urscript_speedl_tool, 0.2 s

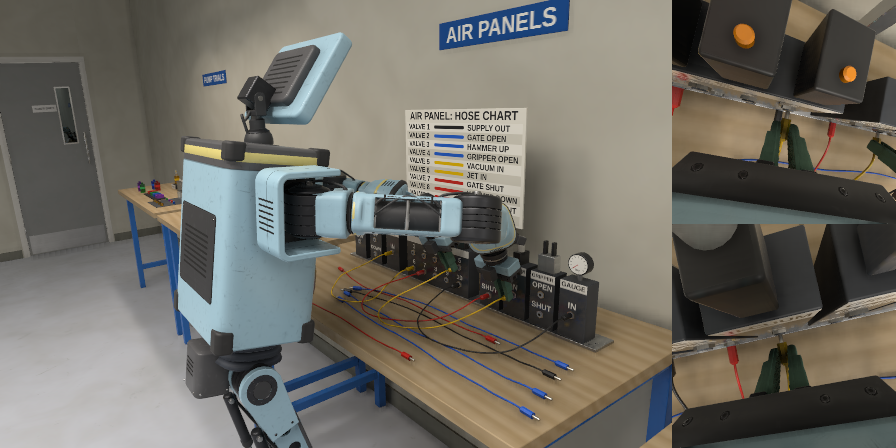R 432 539 1267, 31 93 19, 54 -1 -84, 12. L 322 513 1437, 40 92 7, 54 -17 -83, 12. Base. Camera 1471, -1 24 97, 100 5 0

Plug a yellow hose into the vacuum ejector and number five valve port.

speedl(in_tool([0.005, -0.001, 0.002, 0.00, 0.00, 0.00]), a=5) # right
rq_move(255) # right
speedl(in_tool([0.004, -0.001, 0.003, 0.00, 0.00, 0.00]), a=5) # left
rq_move(254) # left
set_base([0.000, 0.000, 0.00])
